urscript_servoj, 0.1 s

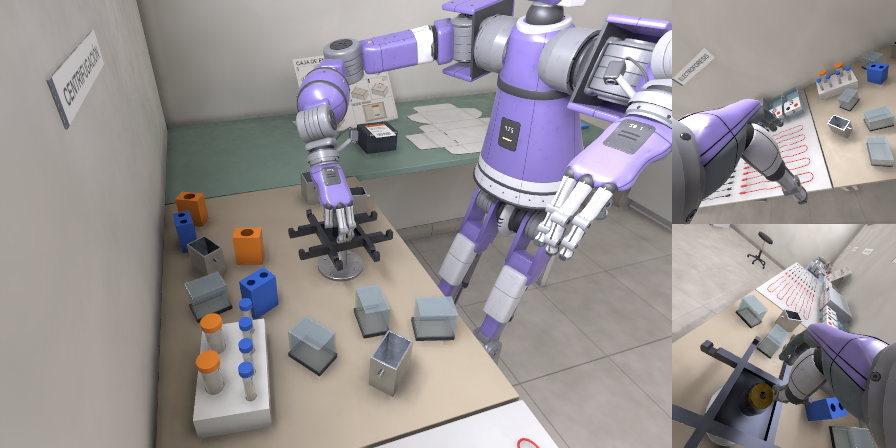R joints 89 35 -93 86 101 -46 -33, 495 -41 142, 0 0 -100, 26 97 0, 42, tips 14 23 124, 24 80 125, 6 81 125, -10 41 66. L joints 115 88 -85 118 81 -75 31, 407 370 356, 0 0 -100, -100 0 0, 96, tips 15 12 123, 21 -106 124, 4 -106 125, -13 -107 122. Torso joints 526. Base. Camera 896 578 657, -44 -70 -56, -84 54 0
servoj([1.5563, 0.6168, -1.6271, 1.4939, 1.7575, -0.8115, -0.5801]) # right
rq_move(142) # right
set_thumb([0.014, 0.023, 0.124]) # right
set_index([0.024, 0.080, 0.125]) # right
set_middle([0.006, 0.081, 0.125]) # right
set_ring([-0.010, 0.041, 0.066]) # right
servoj([2.0096, 1.5391, -1.4804, 2.0641, 1.4138, -1.3115, 0.5450]) # left
rq_move(0) # left
set_thumb([0.015, 0.012, 0.123]) # left
set_index([0.021, -0.106, 0.124]) # left
set_middle([0.004, -0.106, 0.125]) # left
set_ring([-0.013, -0.107, 0.122]) # left
set_torso([0.526])
set_base([0.000, 0.000, 0.0000])

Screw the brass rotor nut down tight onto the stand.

servoj([1.5519, 0.6824, -1.6297, 1.5664, 1.7441, -0.8066, -0.5730]) # right
rq_move(123) # right
set_thumb([0.011, 0.015, 0.124]) # right
servoj([2.0101, 1.5417, -1.4797, 2.0639, 1.4154, -1.3112, 0.5425]) # left
set_base([0.000, 0.000, -0.0004])
